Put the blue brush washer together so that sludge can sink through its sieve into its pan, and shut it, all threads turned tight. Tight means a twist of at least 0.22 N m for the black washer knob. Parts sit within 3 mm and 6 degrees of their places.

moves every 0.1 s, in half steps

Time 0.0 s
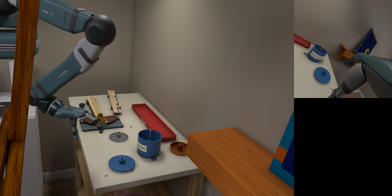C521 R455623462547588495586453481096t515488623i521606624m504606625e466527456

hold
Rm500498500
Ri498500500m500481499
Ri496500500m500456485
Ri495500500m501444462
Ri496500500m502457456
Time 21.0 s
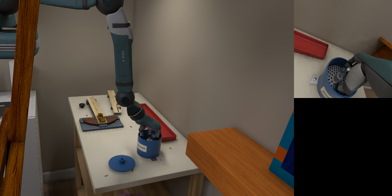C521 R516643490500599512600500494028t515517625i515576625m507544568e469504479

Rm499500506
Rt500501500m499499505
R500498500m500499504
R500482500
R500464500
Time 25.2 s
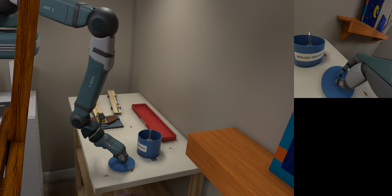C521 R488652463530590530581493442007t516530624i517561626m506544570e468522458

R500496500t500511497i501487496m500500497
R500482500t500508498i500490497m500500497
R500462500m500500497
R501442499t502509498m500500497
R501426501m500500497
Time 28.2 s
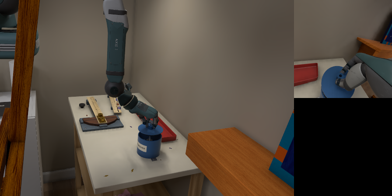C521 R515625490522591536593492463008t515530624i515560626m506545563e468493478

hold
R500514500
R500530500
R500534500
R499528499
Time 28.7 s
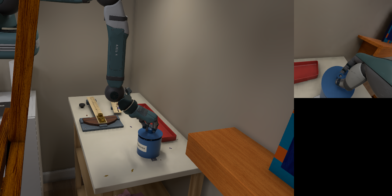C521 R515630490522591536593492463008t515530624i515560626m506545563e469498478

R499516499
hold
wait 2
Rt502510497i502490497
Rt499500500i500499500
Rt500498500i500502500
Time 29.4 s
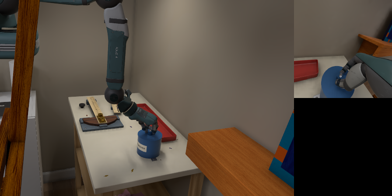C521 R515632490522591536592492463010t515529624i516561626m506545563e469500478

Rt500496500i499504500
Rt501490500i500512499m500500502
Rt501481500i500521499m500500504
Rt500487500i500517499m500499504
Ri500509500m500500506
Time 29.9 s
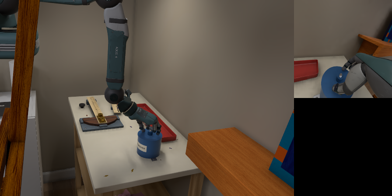C521 R515631490522591536592492463035t515513624i515581625m506544567e469500478

Rm500500506
Rm500500506
Rm500499504
hold
R500490500
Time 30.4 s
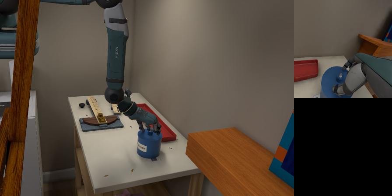C521 R515631490522591536593492463035t515512624i515581625m506544574e469500478

R500472500
R499452504500498500500
R495436514499496499500
R491442540497488497500
R484468575496478496500
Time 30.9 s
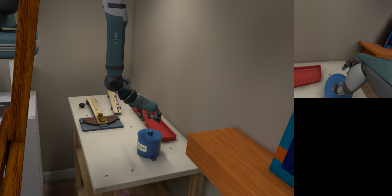C521 R514619495521591536594490469035t515512624i515581625m506543574e467488480

R477490598493472493500
R470500605493468493500
R463502604493468493500
R459502603494468492500
R456502600494468492500
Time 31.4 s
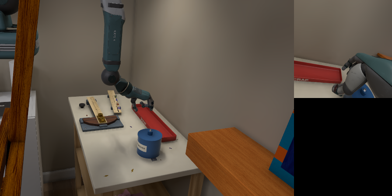C521 R505619522517592535598483497035t515512624i515581625m506543574e463488497

R453502600494468492500
R447504598494468492500
R442504595495468490500
R437506591497470492500
R434506589497470492500
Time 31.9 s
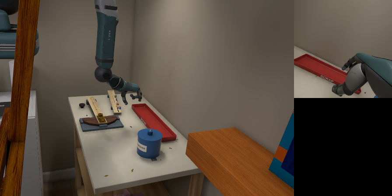C521 R491620546515593534593476526035t515512624i515581625m506543574e456490514

R433506587495468490500
R428506583495468490500
R424508579497468492500
R421510577495470493500
R418512574493468493500
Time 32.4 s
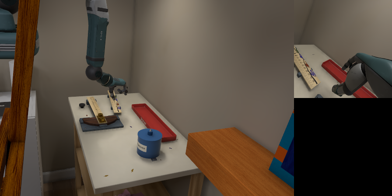C521 R472622566512593533580471553035t515512624i515581625m506543574e445494529

R416510570491468495500
R413512567490468496500
R411514563487470499500
R410516559485470502500
R409516553483470501500
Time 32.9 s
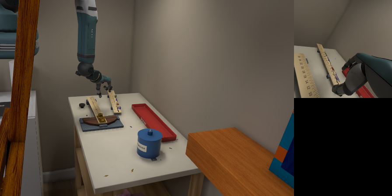C521 R449626582506597524561477576035t515512624i515581625m506543574e431494540

R408516549482470502500
R409518545480470501500
R409522542480470501500
R409528536480470501500
R413538532480472501500
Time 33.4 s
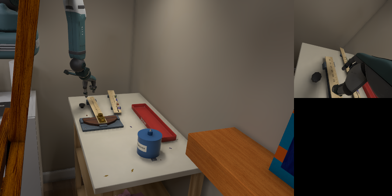C521 R426632592501600507538493592035t515512624i515581625m506543574e416494548

R425550524483476501500
R443556516489484501500
R465556509494490500500
R483542504
R494520500
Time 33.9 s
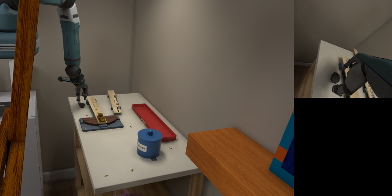C521 R416645595500600500527500596035t515512624i515581625m506543574e408505552

hold
hold
R499512501t500505500i500495500
R500526503
R500534503i500495500
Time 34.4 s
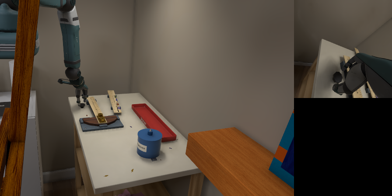C521 R416649596500600500527500596029t515516624i515577626m506543574e407509552

R502530504t500504500i500495500
R500518503t500504500i500495500
Rt500504500i500495500
Rt500504500i500495500
Rt500504500i500495500
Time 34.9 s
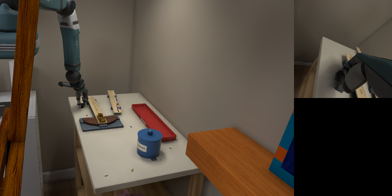C521 R416652596500600500527500596021t515521624i515570626m506543574e407513552

Rt500504500i500494500
Rt500504500i500494500
Rt500502499i500497499
Rt500507499i501493498m500500499
Rt501512497i502489496m500500497
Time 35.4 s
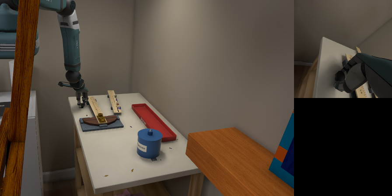C521 R416652596500600500527500596017t515523624i515567625m506543573e407513552

Rt501514497i502488497
Rt501514497i501488497m500500497
Rm500500497
R500496500i501487497m500500497
R500480500m500500497
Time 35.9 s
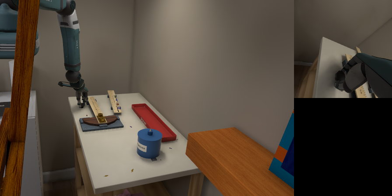C521 R416652596500600500527500596016t515524624i515566625m507544569e407513552

R500458500
R500434500m500500497
R503416500
R512402495500502500500
R526398491500506500500m500501497
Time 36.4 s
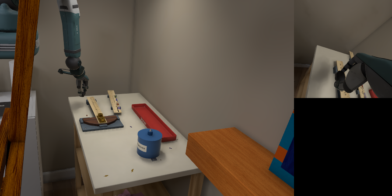C521 R417634596500600501528499596016t515524624i515566625m507544565e408495551

R550408486499512501500
R575426479499516501500
R592452469500520500500
R603474463500524500500
R605490457500524500500
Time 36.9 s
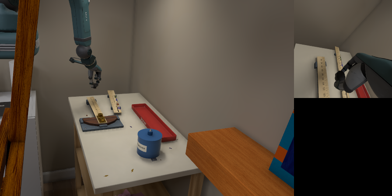C521 R439617589500600501545500589017t515524624i515566625m507545563e418479543

R605498452499524499500
R603500445500524500500
R601500438500526500500
R597500434500526500500
R597500431499524499500
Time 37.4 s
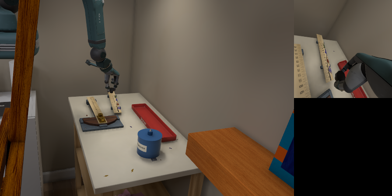C521 R464617574500600501564500577017t515524624i515566625m507545563e434479533

R592500427499524499500
R589500421500524500500
R585500417500526500500
R582500415500524500500
R577500411499524499500
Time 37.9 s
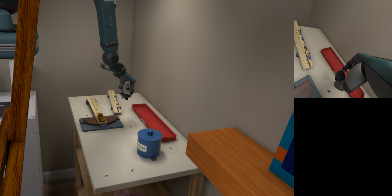C521 R486617553500600500580500561017t515524624i515566625m507545563e447479521

R573498410500524500500
R568498406500524500500
R565500403500524500500
R561500399499524499500
R555500396499524499500
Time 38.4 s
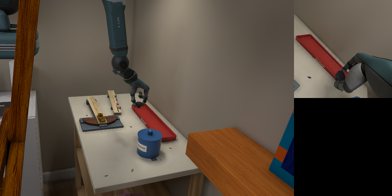C521 R502617529500600500591500541017t515524624i515566625m507545563e456479505

R551498392500526500500
R546500391500526500500
R541500389499524499500
R535500389499524499500
R527502398500522500500
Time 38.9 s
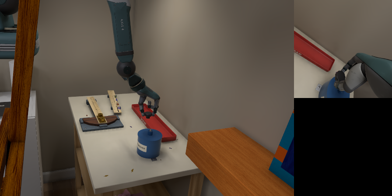C521 R513617501500600500598500520017t515524624i515566625m507545563e463479488

R522508412500518500500
R512520441499512499500
R507530468
R502522489500502500500
Rt499513497i502487496
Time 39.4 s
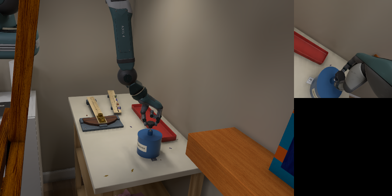C521 R515622491500600500599500512017t515524624i515566625m507545563e465484481

R500500497
hold
hold
hold
R499500501
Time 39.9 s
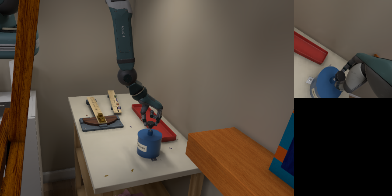C521 R515622490500600500599500512017t514524624i515566625m507545563e466484480

R500500503t502513497
R500502503
R500506503
R501510501
R500510500
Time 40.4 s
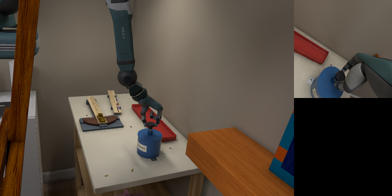C521 R515623491500600500599500512017t515524624i515566625m507545563e466485481

R500510500
R500510500
R500510500
R500498500
hold
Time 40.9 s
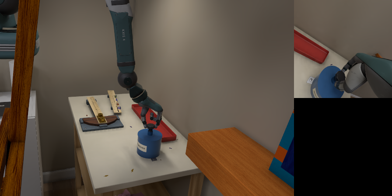C521 R516625491500600500599500512017t514524624i515567625m507545563e466487481

hold
hold
hold
hold
Rt501507499i501493499
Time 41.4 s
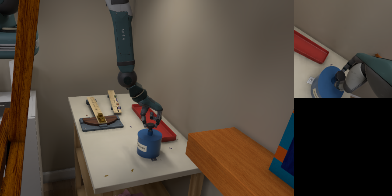C521 R516624491500600500599500512017t514524624i515566625m507545563e466486481

Rt500501500i500499500
Rt500498500i500502500
Rt500496500i500504500
Rt500491500i500510500m500499502
Rt500490500i500512500m500499506
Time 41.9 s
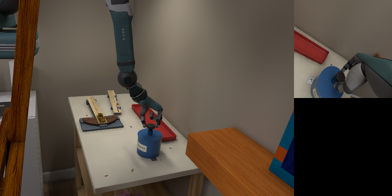C521 R516624491500600500599500512026t514518624i515574626m507544564e466486481

Rt500494500i500508500m500499508
Rm500499507
Rt501501500m499500506
hold
R496502499501498493500
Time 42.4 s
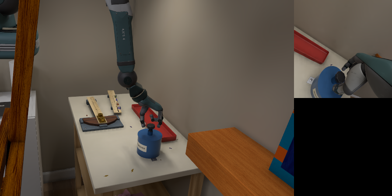C521 R516624491501600500599499512032t515514624i515579626m506543573e466486481

R490506499502498480500
R489508498504500471500
R490510499504500469500
R491510492505502467500
R482510478504504469500
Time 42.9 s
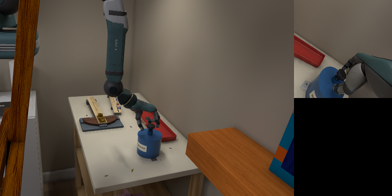C521 R514626490526596503596474511032t515514624i515579626m506543574e468494481

R474508472503506476500
R469506475501504487500
R467502483
R465500491500502500500i501497500
R466500499500500500500i502494500
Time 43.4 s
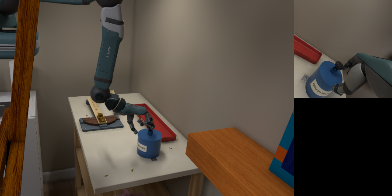C521 R506627485534594503593465508034t515514624i514583625m506543574e469499478

R467500510500496500500
R473502521500494500500i502494500
R482502532499492501500
R498502536499492501500i500499500
R510500533500492500500i500502500
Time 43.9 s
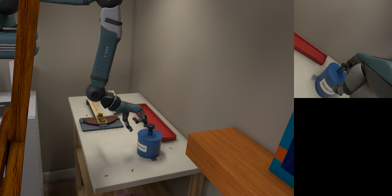C521 R502627491534594505593466514031t515514624i516577625m506543574e468500482

R520500526i499502500
R529498515i499503500
R533500505i499505500
R532500494500502500500i499507500
R526500483500504500500i498509500
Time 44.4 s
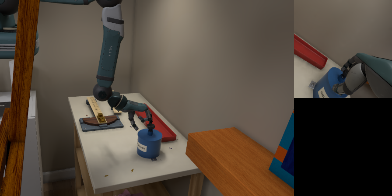C521 R508627494534594505593465515030t515515624i517576625m506543574e468499484

R520500475500506500500i497508500
R512500468501508501500i497506500
R505498464501508501500i497501500
R494496468501508499500i497497500
R484496473i498494500
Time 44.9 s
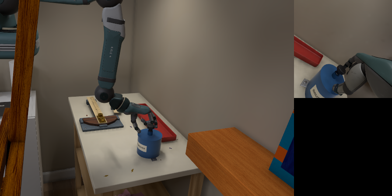C521 R510627487534594504593465510036t515514624i514588625m506543574e469499480

R477498477500504500500i499492500
R471500485i500490500
R467500495i501489500
R465502506500498500500i502490500
R471502520500494500500i502492499
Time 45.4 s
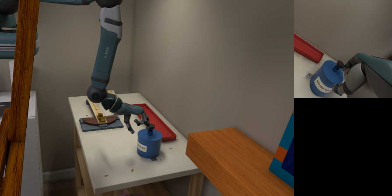C521 R503627486534594503593466510031t515514624i514578625m506543574e469500478

R482502529500492500500i502496500
R496500531500492500500i501502500
R509500529500492500500
R520500526i500503500
R529500515i500503500
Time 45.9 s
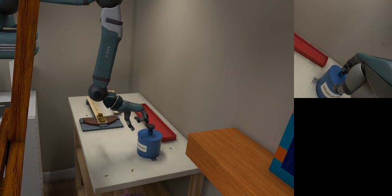C521 R504627493534594505593465515030t515515624i516575625m506543574e468500484

R533500505i500505501
R532500494500502500500i499507501
R526498483500504500500i498508501
R520498475500506500500i497507500
R511500470501508501500
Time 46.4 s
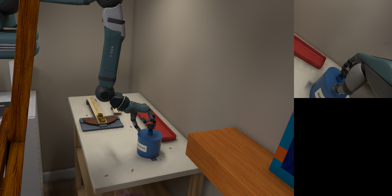C521 R510628492534594504593466514034t515515624i517584626m506543574e468500483

R504498466503508500500i497500499
R494496471501506499500i497496499
R484498473500506500500i498494499
R476498476i499492500
R469500483i501490500
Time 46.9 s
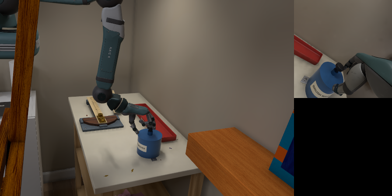C521 R509627486534594503594466509036t515514624i513586625m506543574e469499478

R466500493i502490500
R465500506500498500500i502490500
R471500520500494500500i502492500
R482502529500492500500i501497500
R496502531500492500500i501502500
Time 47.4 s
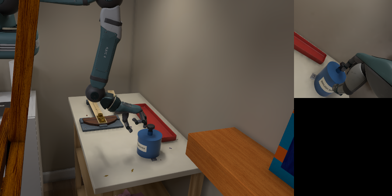C521 R501627489534594504593466512030t515515624i515575625m506543574e469500481

R510500531500494500500i500504500
R520500526500494500500
R529498515
R531500504500500500500i500505501
R534500492501504499500i499507501
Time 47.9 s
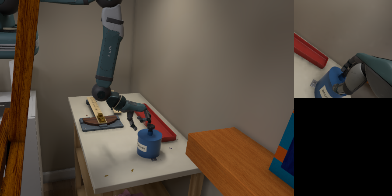C521 R507628494534594505593466516030t515515624i517575625m506543574e468500484

R526500483i498508501
R520500475500506500500i497508500
R510498468500506500500
R502498467500508500500
R494498471i498496500
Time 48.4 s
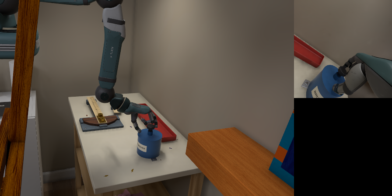C521 R511628489534594504593466512036t515515624i515587625m506543574e469500481

R486498474500506500500i498493500
R476500476500506500500i499491500
R463500478i500490500
R464500484500504500500i502489500
R477502493i502490500
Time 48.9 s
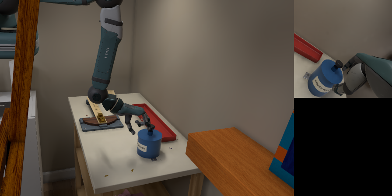C521 R504627484535594503593465508031t515514624i514578625m506543574e469500477

Ri502498500
Ri501502500
hold
R496500504500500500500
R489502515500496500500
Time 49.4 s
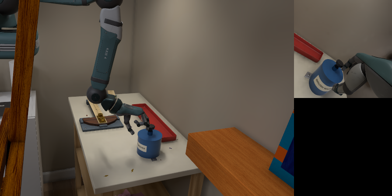C521 R503628485534594503593465509032t515515624i515579625m506543574e469500478

R484502524500494500500
R488500532500492500500
R498500536500492500500
R512500532500492500500
R521500524
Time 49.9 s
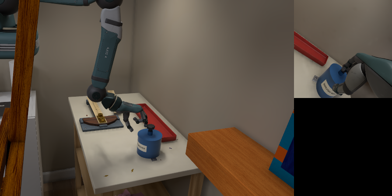C521 R503628492534594505593466515030t515515624i516575625m506543574e468501483

R529500515i500503500
R533500505i499506501
R532502494500502500500i498508501
R527500484500504500500i498508500
R520500475500506500500i497508500
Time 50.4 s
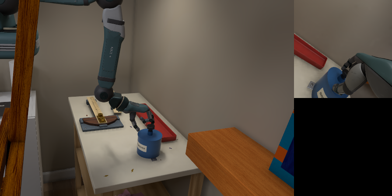C521 R510628493534594505593465515033t515515624i517582626m506543574e468500483

R511500470501508501500
R502500467501508501500i497500500
R494498471500506500500i498496499
R486500471500506500500i498493499
R477500474500506500500i499491500
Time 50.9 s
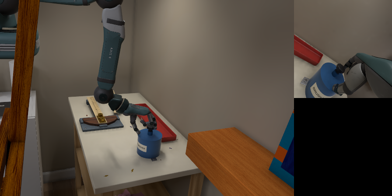C521 R510628486534594503594466509036t515514624i513586625m506543574e469500479

R465500479i501490500
R464500486i502490500
R477500493500502500500i502491500
Ri501498500
Ri501502500
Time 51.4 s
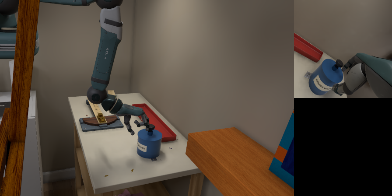C521 R504628484534594503594466508030t515514624i515576625m506543574e469500477

hold
R496502504500498500500
R488502516500496500500
R484500524500494500500
R489500530500492500500
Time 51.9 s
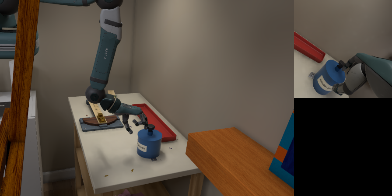C521 R502628487534594504593466511031t515515624i515578625m506543574e469501479

R499500534500492500500
R510500533500492500500i500501501
R521498527i500502501
R529500515
R531500504i499505500
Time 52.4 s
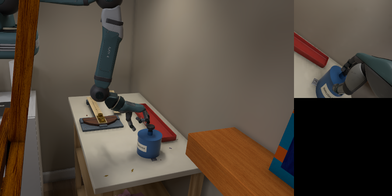C521 R506628494534594505593466515030t515515624i516575626m506543574e468500484

R531500493500502500500
R530500484500504500500i498507500
R527500476500506500500i497508500
R521498473500506503500i497506500
R515496481500504508500i497502500
